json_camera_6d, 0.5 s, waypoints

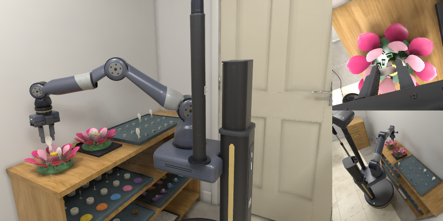R -536 129 1050, 1 97 24, 60 -20 78, 31. Base. Camera 468, -4 -97 -22
{"arm": {"position": [-0.536, 0.129, 1.050], "rotation": [-0.803, -0.141, 0.579, 0.596, -0.199, 0.778], "gripper": 0.031}, "base": [0.000, 0.000, 0.000]}

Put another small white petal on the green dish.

{"arm": {"position": [-0.534, 0.175, 1.061], "rotation": [-0.813, -0.134, 0.566, 0.582, -0.210, 0.786], "gripper": 0.029}, "base": [0.000, 0.000, 0.000]}
